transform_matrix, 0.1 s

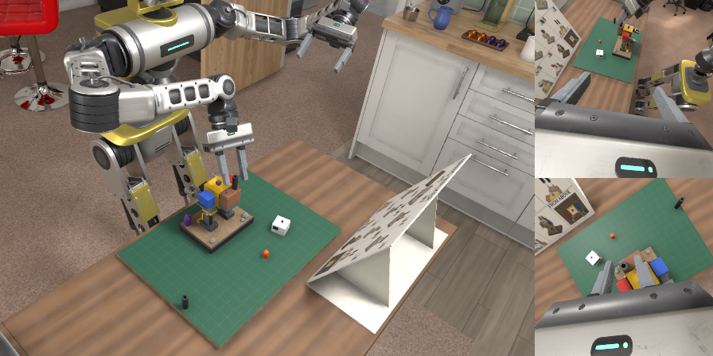R 437 -140 995, 47 -20 -86, -39 -92 0, 36. L 384 271 1142, 3 -80 -59, -100 -4 0, 110. Base. Camera 920 -766 1666, -41 65 -64, 79 60 10
right matrix: 0.794 -0.391 0.465 0.437 -0.336 -0.920 -0.199 -0.140 0.506 0.002 -0.862 0.995; gripper: 0.036
left matrix: 0.022 -0.999 0.028 0.384 -0.593 -0.036 -0.805 0.271 0.805 0.001 -0.593 1.142; gripper: 0.110
base: 0.000 0.000 0.000

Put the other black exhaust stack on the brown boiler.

right matrix: 0.797 -0.383 0.467 0.439 -0.330 -0.924 -0.195 -0.146 0.506 0.002 -0.862 1.019
left matrix: 0.022 -0.999 0.029 0.384 -0.593 -0.036 -0.805 0.271 0.805 0.000 -0.593 1.142
